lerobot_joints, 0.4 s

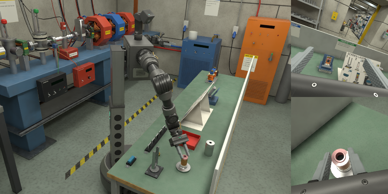R joints 33 92 -103 106 -1 -61 -24, 217 -751 96, 21 -74 -64, -96 -27 0, 37. L joints 0 55 42 120 -61 20 -96, 473 416 484, 72 -69 -7, -68 -72 14, 110. Torso joints 851. Base. Camera -287 -1776 1009, 21 88 -44, 98 -21 5
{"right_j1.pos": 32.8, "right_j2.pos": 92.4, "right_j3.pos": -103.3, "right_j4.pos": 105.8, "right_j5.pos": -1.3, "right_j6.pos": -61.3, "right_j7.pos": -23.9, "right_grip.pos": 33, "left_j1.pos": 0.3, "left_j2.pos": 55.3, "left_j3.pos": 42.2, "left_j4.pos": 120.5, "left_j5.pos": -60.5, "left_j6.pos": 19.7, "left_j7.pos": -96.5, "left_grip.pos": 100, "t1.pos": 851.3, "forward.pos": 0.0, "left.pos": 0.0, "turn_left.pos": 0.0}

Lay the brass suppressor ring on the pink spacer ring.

{"right_j1.pos": 33.0, "right_j2.pos": 92.4, "right_j3.pos": -103.1, "right_j4.pos": 105.9, "right_j5.pos": -2.6, "right_j6.pos": -60.9, "right_j7.pos": -23.4, "right_grip.pos": 52, "left_j1.pos": 0.3, "left_j2.pos": 55.3, "left_j3.pos": 42.2, "left_j4.pos": 120.4, "left_j5.pos": -60.5, "left_j6.pos": 19.7, "left_j7.pos": -96.5, "left_grip.pos": 100, "t1.pos": 851.2, "forward.pos": 0.1, "left.pos": 0.0, "turn_left.pos": 0.0}
